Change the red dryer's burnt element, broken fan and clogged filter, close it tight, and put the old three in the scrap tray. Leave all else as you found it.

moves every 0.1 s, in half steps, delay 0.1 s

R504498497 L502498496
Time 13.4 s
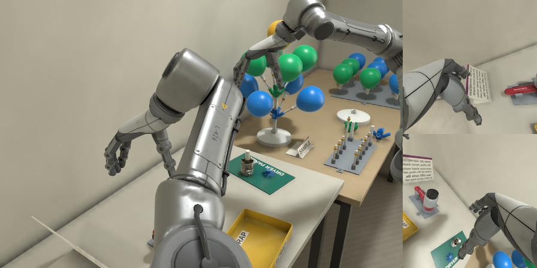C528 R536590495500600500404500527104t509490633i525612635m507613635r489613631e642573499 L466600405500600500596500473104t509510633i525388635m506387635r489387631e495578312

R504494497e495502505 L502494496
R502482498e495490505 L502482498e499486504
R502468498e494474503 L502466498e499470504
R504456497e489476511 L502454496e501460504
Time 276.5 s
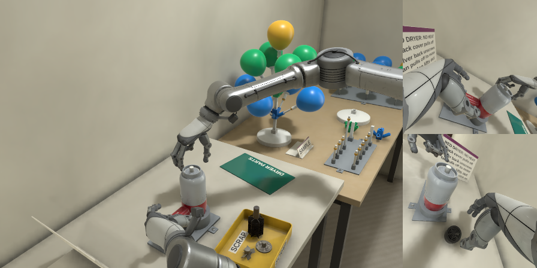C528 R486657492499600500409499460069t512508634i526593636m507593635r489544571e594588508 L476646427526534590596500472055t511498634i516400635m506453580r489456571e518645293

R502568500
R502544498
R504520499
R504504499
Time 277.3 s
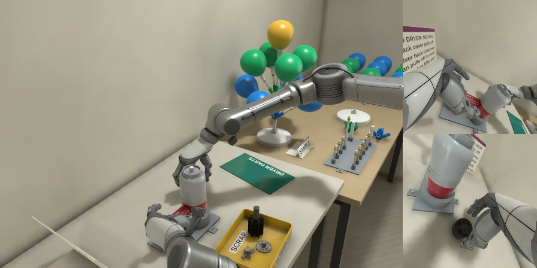C528 R486671492500600500409500460069t512508634i526593636m507593635r489544571e593595506 L476647427527534590596500472055t511498634i516400635m506453580r489456571e518645293

R504518501
R504526501
R502522500
R504524501
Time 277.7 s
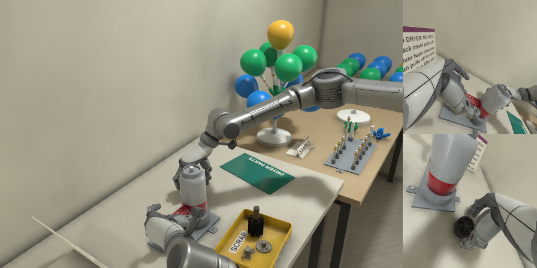C528 R486676492500600500409500460069t512508634i526593636m507593635r489544571e592600506 L476647427527534590596500472055t511498634i516400635m506453580r489456571e517646293

R504520501
R504512499
R502504498
hold
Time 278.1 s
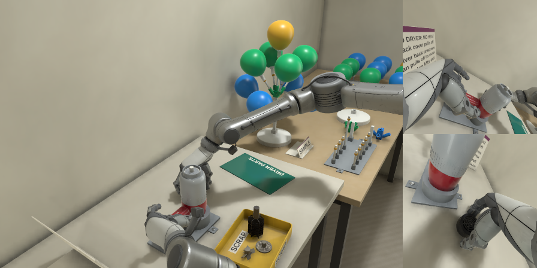C528 R486679492500600500408500460069t512508634i526593636m507593635r489544571e592602505 L476647427527534590596500472055t511498634i516400635m506453580r489456571e517647293

hold
Rt500502500i500499500m500498500
Rt501505500i500495500m500495500
Rt501508500i500492500m500491500
Rt502510500i500490500m500490500
Rt502510500i500489500m500489500
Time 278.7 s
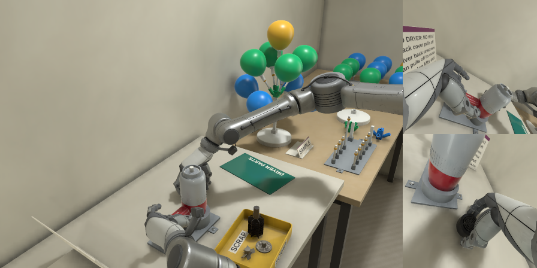C528 R486679492500600500408500460060t512512634i526589636m507589636r489544571e592602505 L476647427527534590596500472055t511498634i516400635m506453580r489456571e517647293

Rt500499500i499500500m500499500
Rt501515498i499495499m500493498r500500499
R504498501t503532492i498488497m499486495r500500497
R504494501t504543487i498481496m499480493
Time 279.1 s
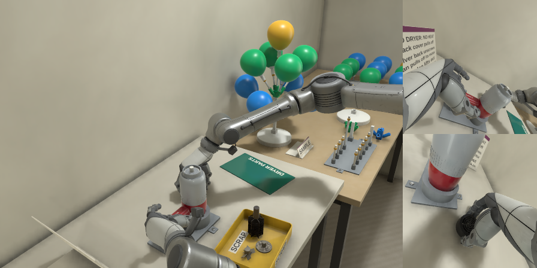C528 R486679492500600500408500460052t513516634i525583635m507584636r489544570e592602505 L476647427527534590596500472055t511498634i516400635m506453580r489456571e517647293

R504478501t504541488r500500497
R502456498t504542486i498477495m500476492r500500497
R502430498t504542486r500500497e501456506
R504410501t504542486r500500497
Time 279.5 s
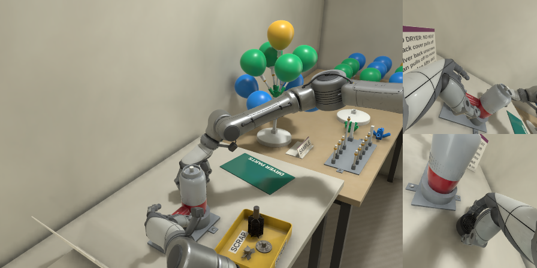C528 R486673492500600500408500460049t513518634i526583635m506584635r489544566e593596507 L476647427527534590596500472055t511498634i516400635m506453580r489456571e517646293

R504396501t504542486r500501497
R504394499t504542486r500501497
R502392498500500500500t504542486r500501497
R502392498t504542486e500440498
